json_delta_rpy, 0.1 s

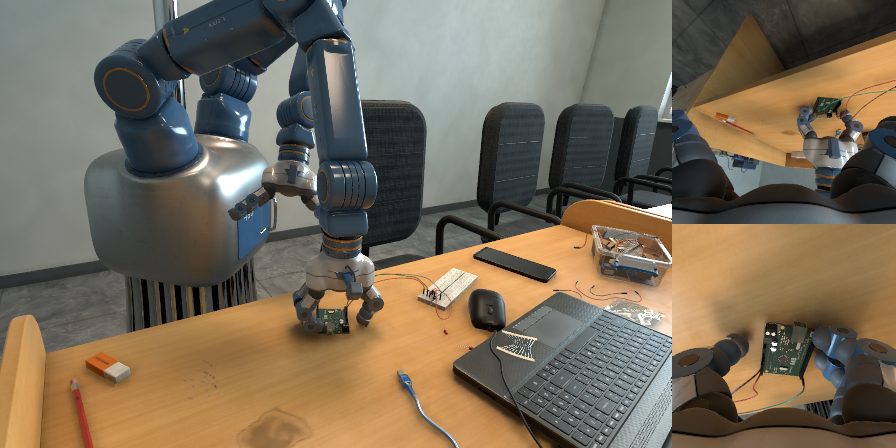R 452 -308 22, 0 0 -100, -92 -40 0, 61, tips 0 -45 113, 15 34 112, -16 43 115. L 320 -190 123, 4 -48 -88, 93 33 -14, 115, tips 0 92 100, 15 -91 103, -15 -91 103. Camera 556 -853 386, -19 92 -35, 97 22 6

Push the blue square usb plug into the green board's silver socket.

{"right": {"grip": 0.61, "index": {"index_x": 0.0, "index_y": 2.9, "index_z": 0.5}}}
